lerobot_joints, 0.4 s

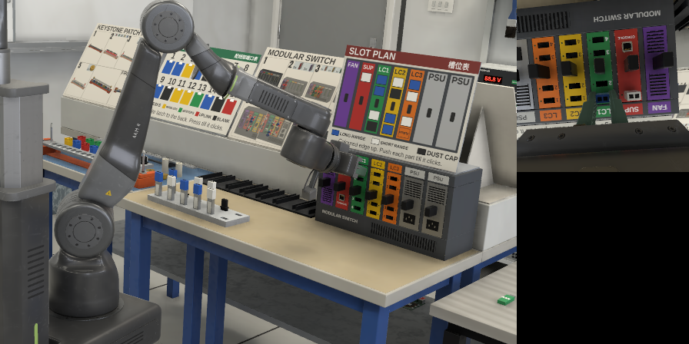R joints 49 27 84 86 34 -99, 551 -383 157, 92 -20 -34, 21 98 0, 18. Torso joints 286. Base. Camera -1107 -1046 574, 85 47 -24, 50 -86 7
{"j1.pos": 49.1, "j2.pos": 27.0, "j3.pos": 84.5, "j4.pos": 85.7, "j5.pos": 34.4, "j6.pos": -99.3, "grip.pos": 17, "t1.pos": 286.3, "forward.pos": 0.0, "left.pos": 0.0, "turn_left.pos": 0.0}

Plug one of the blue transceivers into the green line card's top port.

{"j1.pos": 49.2, "j2.pos": 26.9, "j3.pos": 84.7, "j4.pos": 86.5, "j5.pos": 34.6, "j6.pos": -100.0, "grip.pos": 28, "t1.pos": 286.2, "forward.pos": 0.2, "left.pos": -0.1, "turn_left.pos": 0.0}
